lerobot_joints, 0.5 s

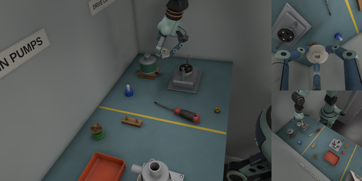R joints 13 6 113 4 38 -31, 455 -103 1072, 26 -5 -96, 93 28 24, 49, tips 0 -30 146, 28 17 146, -30 17 146. Torso joints 285. Base. Camera 241 622 1473, 36 -70 -62, -92 -37 -11
{"j1.pos": 13.2, "j2.pos": 5.9, "j3.pos": 113.3, "j4.pos": 3.5, "j5.pos": 38.4, "j6.pos": -31.3, "grip.pos": 35, "thumb_x.pos": 0.0, "thumb_y.pos": -30.5, "thumb_z.pos": 145.9, "index_x.pos": 28.5, "index_y.pos": 17.0, "index_z.pos": 146.2, "middle_x.pos": -29.7, "middle_y.pos": 17.2, "middle_z.pos": 146.3, "t1.pos": 284.9, "forward.pos": 0.0, "left.pos": 0.0, "turn_left.pos": 0.0}

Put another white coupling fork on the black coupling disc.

{"j1.pos": 23.1, "j2.pos": 9.8, "j3.pos": 108.8, "j4.pos": 3.2, "j5.pos": 54.2, "j6.pos": -26.3, "grip.pos": 24, "thumb_x.pos": 0.0, "thumb_y.pos": -11.6, "thumb_z.pos": 139.0, "index_x.pos": 2.9, "index_y.pos": 4.2, "index_z.pos": 135.2, "middle_x.pos": -3.0, "middle_y.pos": 2.7, "middle_z.pos": 134.3, "t1.pos": 284.9, "forward.pos": 0.0, "left.pos": 0.2, "turn_left.pos": 0.0}
